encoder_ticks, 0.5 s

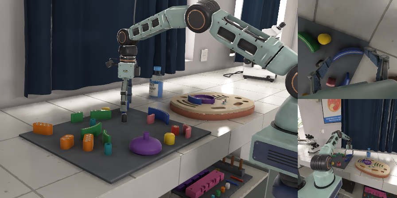R joints -15 58 -21 55 19 69 -40, 683 63 40, 0 0 -100, 59 -81 0, 120. Torso joints 437. Base. Camera -204 952 400, 63 -73 -25, -75 -66 5
1877,2712,1807,2678,2267,2838,1595,120,437,0,0,2048

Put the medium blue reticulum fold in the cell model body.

1877,2713,1807,2677,2266,2838,1595,101,437,0,0,2048
